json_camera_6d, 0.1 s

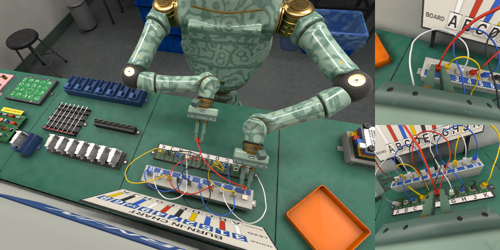R 46 51 756, -15 98 11, -96 -17 22, 13. L 202 211 682, -16 98 11, -96 -18 20, 13. Base. Camera 818, -9 -51 -86
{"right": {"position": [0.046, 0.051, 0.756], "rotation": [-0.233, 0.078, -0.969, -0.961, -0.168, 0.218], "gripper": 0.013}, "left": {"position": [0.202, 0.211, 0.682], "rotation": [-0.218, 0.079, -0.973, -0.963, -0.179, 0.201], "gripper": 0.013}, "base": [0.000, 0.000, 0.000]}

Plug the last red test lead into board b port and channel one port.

{"right": {"position": [0.046, 0.051, 0.757], "rotation": [-0.231, 0.080, -0.970, -0.962, -0.169, 0.215], "gripper": 0.000}, "left": {"position": [0.208, 0.229, 0.672], "rotation": [-0.225, 0.079, -0.971, -0.962, -0.179, 0.208], "gripper": 0.000}, "base": [0.000, 0.000, 0.000]}
